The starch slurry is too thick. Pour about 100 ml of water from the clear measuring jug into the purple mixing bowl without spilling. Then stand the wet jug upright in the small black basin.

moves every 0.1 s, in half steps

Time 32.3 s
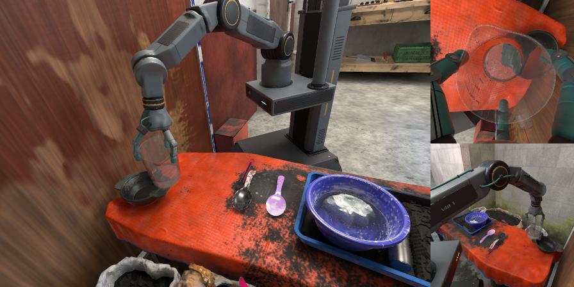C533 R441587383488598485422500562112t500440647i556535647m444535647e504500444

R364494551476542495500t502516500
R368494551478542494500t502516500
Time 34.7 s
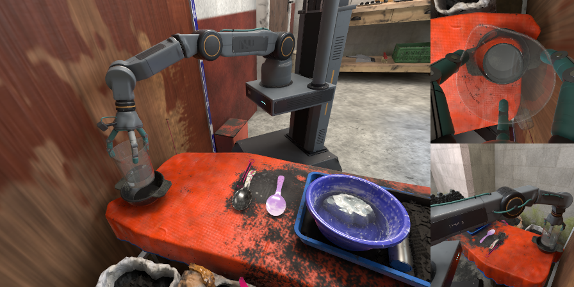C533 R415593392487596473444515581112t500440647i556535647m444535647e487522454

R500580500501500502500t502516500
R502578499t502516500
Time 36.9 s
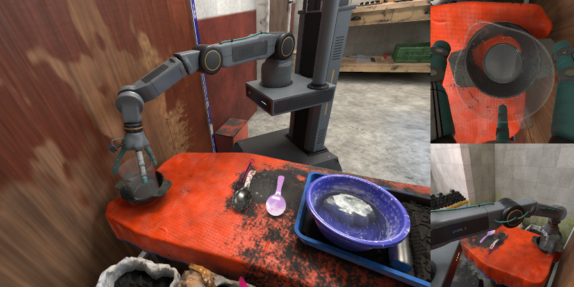C533 R415610392487596474444515581142t500417647i572542647m429541647e486533452

R500484500
R500464500
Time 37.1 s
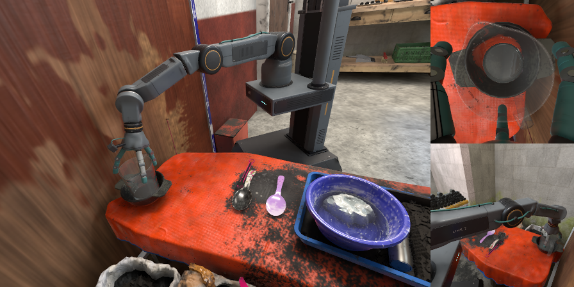C533 R415609392487596474444515581142t500418647i571541647m429541647e486533452

R501432502
R504400503498500501500
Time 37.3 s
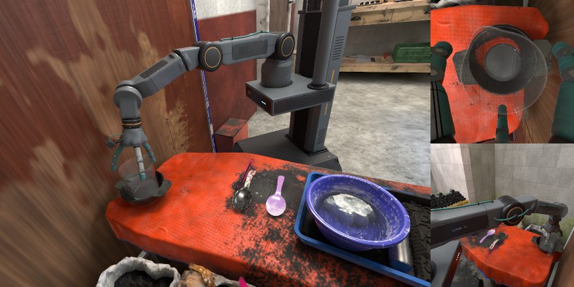C533 R414606392487596474444515581142t500418647i571541647m429541647e486531452

R509390511492500502500
R516398521487500505500
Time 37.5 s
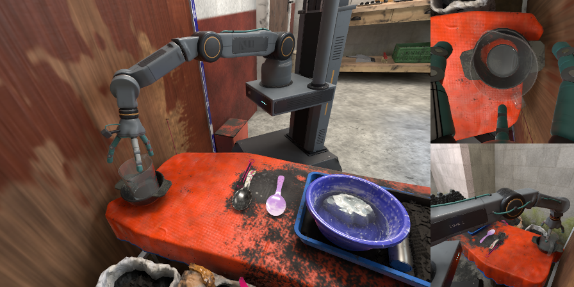C533 R415595392486595472443516581142t500418647i571541646m429541647e487523453

R525414532480500509500
R538432543471500514500
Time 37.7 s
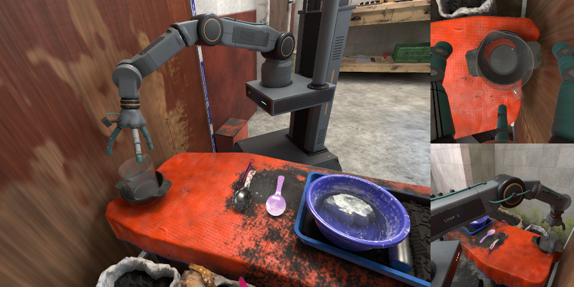C533 R416590393484593468443518580142t500418647i571541646m429541647e489510456

R546444554464500518500
R549456560462502519500
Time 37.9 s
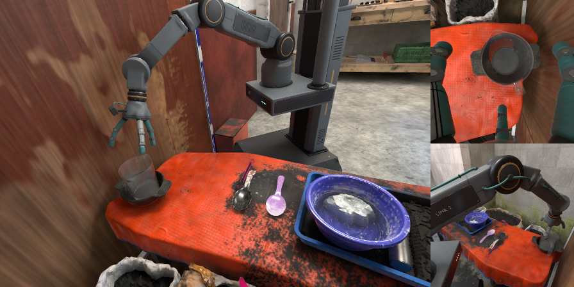C533 R420584397479588456441525577142t500418647i571541646m429541647e492497461

R546464561466502517500
R539472558469502515500
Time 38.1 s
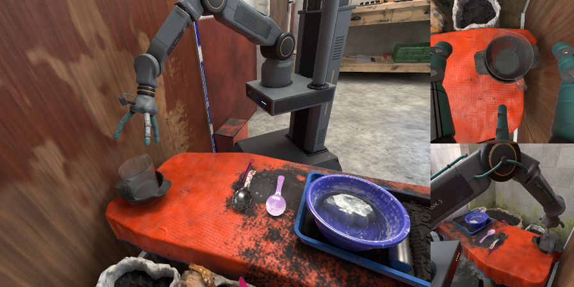C533 R423582401476583450441528575142t500418647i571541646m429541647e495487466

R535476551471502514500
R531478542475502512500
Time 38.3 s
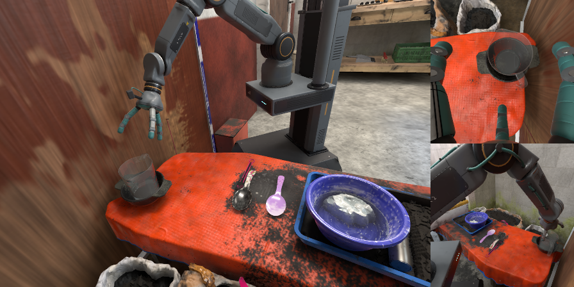C533 R427580405472577442440533573142t500418647i571541646m429541647e497482470

R525480536479502512500
R515486523486500508500
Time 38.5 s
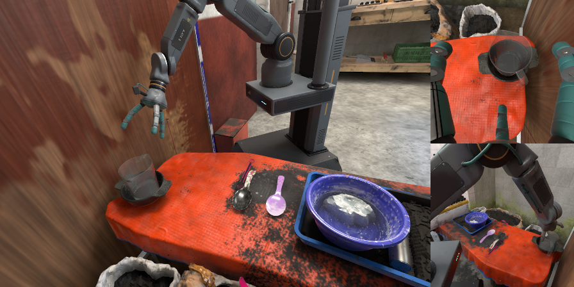C533 R428578408469572438439535571142t500418647i571541646m429541647e498479473

hold
R503496505
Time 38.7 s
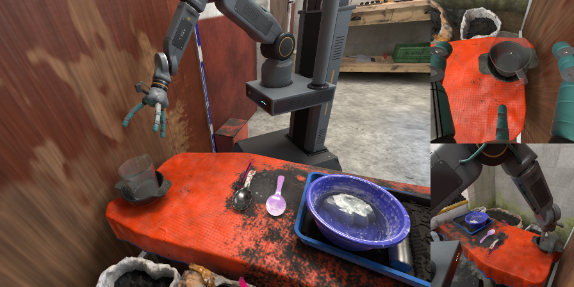C533 R429578409469571437438535570142t500418647i571541646m429541647e498477474

hold
hold
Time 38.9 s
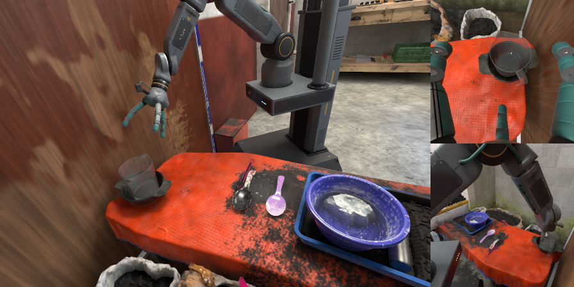C533 R429578409469571437438536570142t500418647i571541646m429541647e498477474

hold
hold
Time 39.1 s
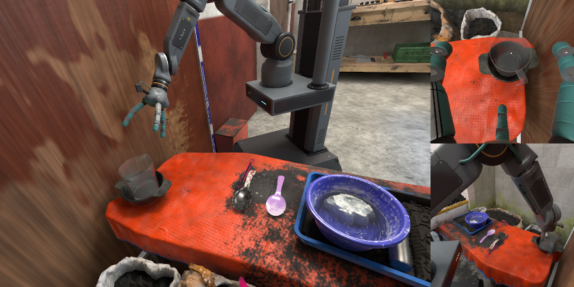C533 R429578409469571437438536570142t500418647i571541646m429541647e498477474

hold
hold
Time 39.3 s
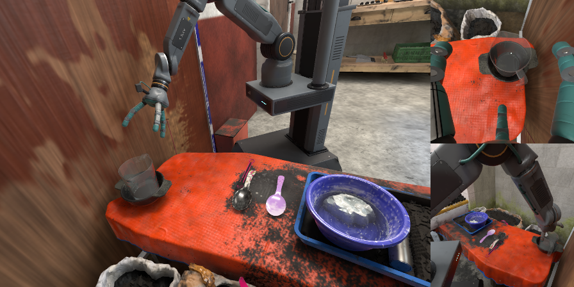C533 R429578409469571437438536570142t500418647i571541646m429541647e498477474

hold
hold
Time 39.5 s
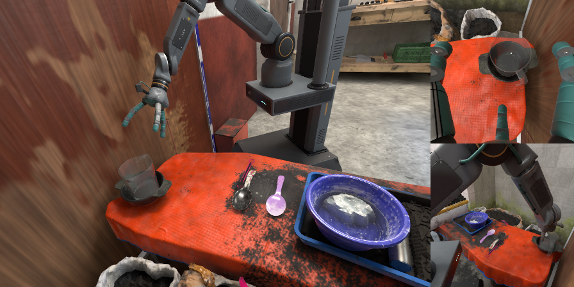C533 R429578409469571437438536570142t500418647i571541646m429541647e498477474

hold
hold
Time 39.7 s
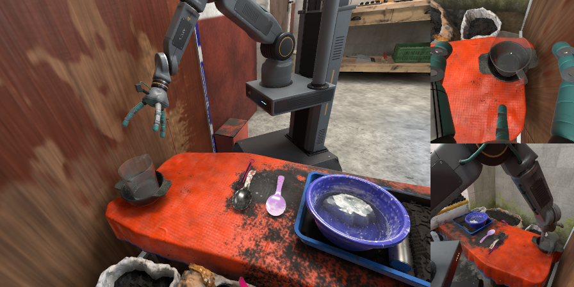C533 R429578409469571437438536570142t500418647i571541646m429541647e498477474

hold
hold
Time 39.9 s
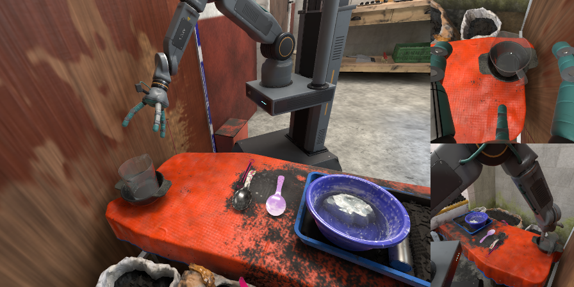C533 R429578409469571437438536570142t500418647i571541646m429541647e498477474

hold
hold
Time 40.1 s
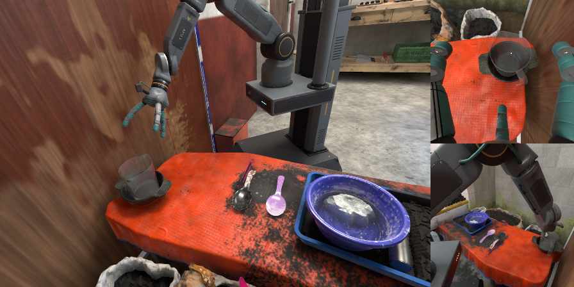C533 R429578409469571437438536570142t500418647i571541646m429541647e498477474

done
